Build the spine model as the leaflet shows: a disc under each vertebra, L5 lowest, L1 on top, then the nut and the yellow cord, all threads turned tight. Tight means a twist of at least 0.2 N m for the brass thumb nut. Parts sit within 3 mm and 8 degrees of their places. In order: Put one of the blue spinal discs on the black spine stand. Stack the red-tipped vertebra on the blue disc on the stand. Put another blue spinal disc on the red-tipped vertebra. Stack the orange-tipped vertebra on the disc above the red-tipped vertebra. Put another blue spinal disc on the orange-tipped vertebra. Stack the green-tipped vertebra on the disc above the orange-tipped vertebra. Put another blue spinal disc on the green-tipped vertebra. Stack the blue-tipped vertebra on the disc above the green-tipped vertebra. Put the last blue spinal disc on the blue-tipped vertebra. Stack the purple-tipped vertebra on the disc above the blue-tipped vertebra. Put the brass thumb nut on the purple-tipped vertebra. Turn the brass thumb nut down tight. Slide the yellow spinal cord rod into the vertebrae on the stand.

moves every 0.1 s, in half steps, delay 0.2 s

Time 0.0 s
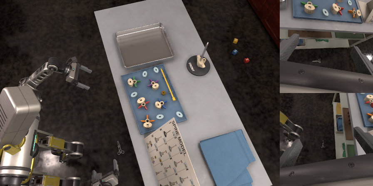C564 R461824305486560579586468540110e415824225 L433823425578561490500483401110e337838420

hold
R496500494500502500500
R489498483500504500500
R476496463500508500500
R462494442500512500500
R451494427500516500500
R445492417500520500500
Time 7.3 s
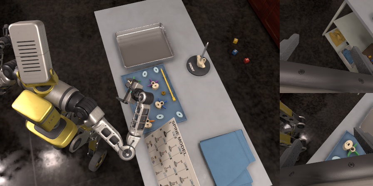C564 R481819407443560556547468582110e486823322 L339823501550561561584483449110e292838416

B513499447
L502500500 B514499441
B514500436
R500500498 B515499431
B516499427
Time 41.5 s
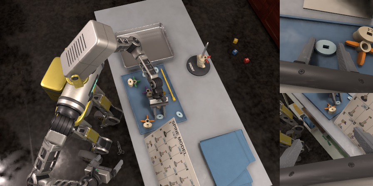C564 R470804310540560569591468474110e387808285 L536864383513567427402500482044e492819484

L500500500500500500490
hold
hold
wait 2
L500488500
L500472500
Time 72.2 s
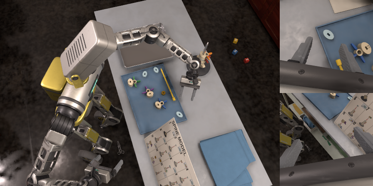C564 R470804310540560569591468474110e387808285 L570839397476575438407500536057e521781468

L486550471502518500500
L491538485
L498522494
L500508500500500500500
hold
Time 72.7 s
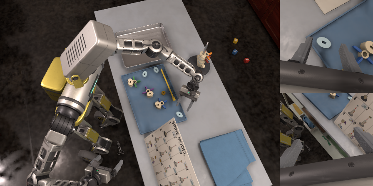C564 R470804310540560569591468474110e387808285 L567849392469576442412500547057e523787455

hold
L498510494
L495524490
L491538483500502500500
L491548481
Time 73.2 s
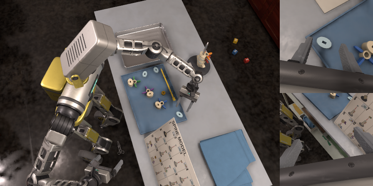C564 R470804310540560569591468474110e387808285 L567852391469575442412500547057e523788454

L491544483
L493534486
L495524490
L496520492
L496512498
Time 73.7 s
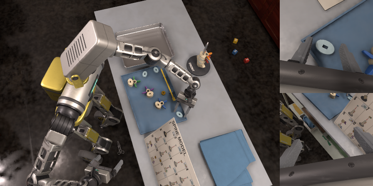C564 R470804310540560569591468474110e387808285 L565862387468575442412500548057e521794447

L494504502
L492500506
L490500507
L490500507
L492500504
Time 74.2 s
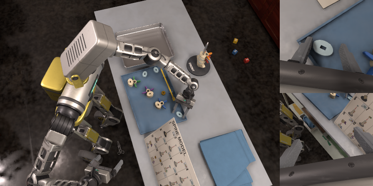C564 R470804310540560569591468474110e387808285 L563863387469575442412500548057e521795450

L498504500
L502508498
hold
hold
hold
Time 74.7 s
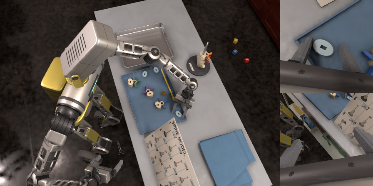C564 R470804310540560569591468474110e387808285 L562864387468575442412500548057e521795450

L500500500500500500460
L500500500500500500460
L500500500500500500460
L500500500500500500490
L500500500500500500490
L500500500500500500490
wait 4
L500488500
L500472500
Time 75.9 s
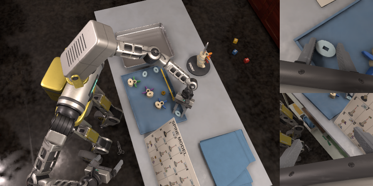C564 R470804310540560569591468474110e387808285 L562864387469575442412500548043e521795450

L502450502e510464525
L504432506500496500500
L509426515500482500500
L514432527500468500500
L521444541500456500500
